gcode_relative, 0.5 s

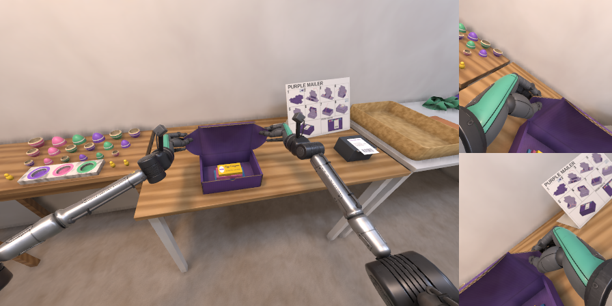R 702 -137 183, 49 79 -36, 85 -53 1, 0, tips 15 36 124, 20 49 125, 5 51 124, -12 58 120, -29 50 109. L 652 158 181, 69 -63 -35, -68 -73 -1, 0, tips 15 -39 124, 25 -50 124, 3 -53 125, -13 -57 121, -27 -51 109. Base. Head 0 35. Camera 128 0 560, 76 0 -65, 0 -100 0

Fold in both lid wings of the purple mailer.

T1 G91 G1 X-19.8 Y3.0 Z-0.9 A-0.3 B-0.1 C-7.1 S0.0
T1 M100 (thumb) -0.9 1.0 0.3
T1 M100 (index) -0.3 -0.5 -0.1
T2 G91 G1 X-14.5 Y-10.8 Z-0.7 A0.0 B0.0 C7.2 S0.0
T2 M100 (little) -0.1 -0.9 1.3
